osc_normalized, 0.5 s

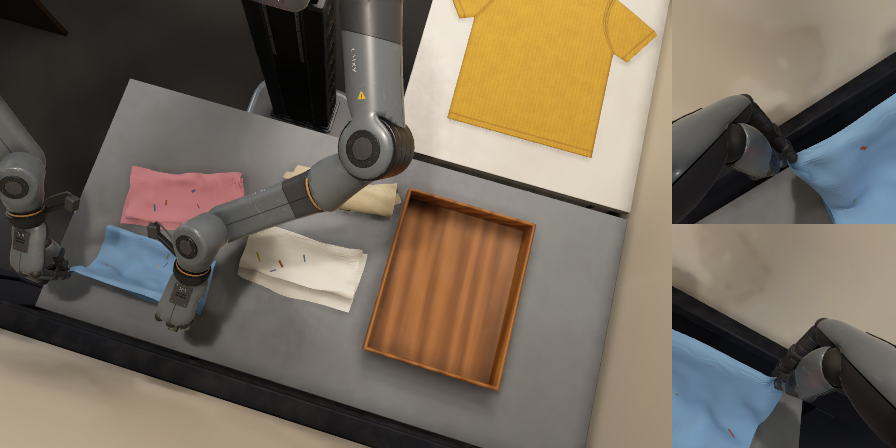R 665 -212 161, 17 17 -97, 99 -2 17, 0, tips 16 44 123, 24 51 125, 6 48 125, -13 48 121. L 668 36 154, 17 -13 -98, -98 1 -17, 0, tips 11 -47 121, 23 -41 121, 6 -54 127, -13 -48 121. Base. Camera 603 350 1165, -19 -6 -98, -30 95 0

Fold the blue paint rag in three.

[0.116, -0.003, -0.165, 0.000, 0.000, 0.000, 0.99, 0.000, 0.000, 0.000, 0.000, 0.000, 0.000, 0.000, 0.000, 0.000, 0.000, 0.000, 0.000, 0.125, -0.001, -0.159, 0.000, 0.000, 0.000, 1.00, 0.000, 0.000, 0.000, 0.000, 0.000, 0.000, 0.000, 0.000, 0.000, 0.000, 0.000, 0.000, 0.000, 0.000, 0.000]
